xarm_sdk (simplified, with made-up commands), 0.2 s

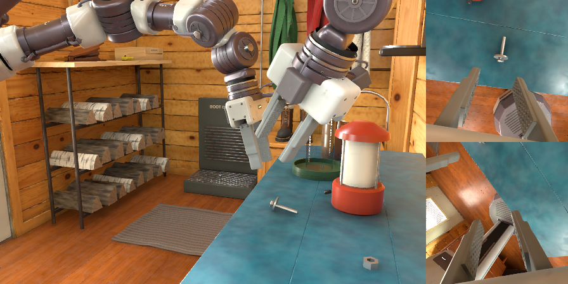R 525 -287 924, -14 52 -85, 25 -81 -53, 42. L 621 -106 840, 18 -21 -96, -77 -63 -1, 50. Camera 220 -740 1052, 41 89 -22, 91 -42 -1
right.set_servo_cartesian([524.9, -286.9, 924.1, -147.7, -1.1, 16.9])
right.set_gripper_position(347)
left.set_servo_cartesian([621.2, -106.1, 840.1, -179.5, -15.8, -50.9])
left.set_gripper_position(412)

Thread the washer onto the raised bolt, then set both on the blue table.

right.set_servo_cartesian([525.0, -286.9, 924.4, -147.8, -1.1, 16.8])
left.set_servo_cartesian([620.6, -106.4, 841.1, -179.6, -15.7, -50.9])
